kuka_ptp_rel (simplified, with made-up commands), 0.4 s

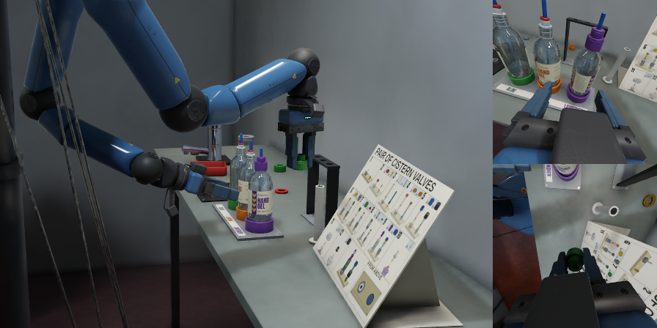R joints -22 27 84 0 -110 -83, 551 -31 1052, 0 0 -100, 97 24 0, 33. L joints -28 -26 94 -86 -35 100, 427 172 937, 93 14 -34, 15 -99 0, 84. Torso joints 845. Base. Camera 49 -1404 1383, 26 94 -23, 97 -26 2

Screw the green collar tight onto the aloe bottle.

R: PTP_REL {A1 -7.73, A2 9.89, A3 -10.91, A4 0.07, A5 0.83, A6 -8.27}
R: GRIP(26.6)
